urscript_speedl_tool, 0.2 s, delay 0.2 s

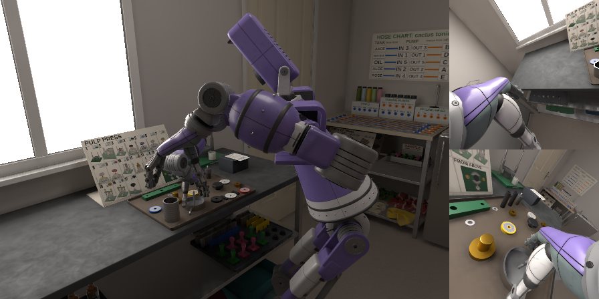R -146 575 1207, 0 100 0, 54 0 84, 96, tips 15 -12 123, 21 106 124, 4 106 126, -13 107 121. L -120 289 711, 0 100 0, 100 0 -10, 96, tips 15 12 123, 21 -106 124, 4 -106 125, -13 -107 122. Base. Camera 611, -1 29 96, 100 3 0

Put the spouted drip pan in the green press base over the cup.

speedl(in_tool([0.000, -0.001, 0.009, 0.00, 0.00, 0.00]), a=5) # right
rq_move(0) # right
set_thumb([0.000, 0.000, 0.000]) # right
set_index([0.000, 0.000, 0.000]) # right
set_middle([0.000, 0.000, 0.000]) # right
set_ring([0.000, 0.000, 0.000]) # right
speedl(in_tool([0.000, 0.000, 0.000, 0.00, 0.00, 0.00]), a=5) # left
rq_move(0) # left
set_thumb([0.000, 0.000, 0.000]) # left
set_index([0.000, 0.000, 0.000]) # left
set_middle([0.000, 0.000, 0.000]) # left
set_ring([0.000, 0.000, 0.000]) # left
set_base([0.000, 0.000, 0.00])
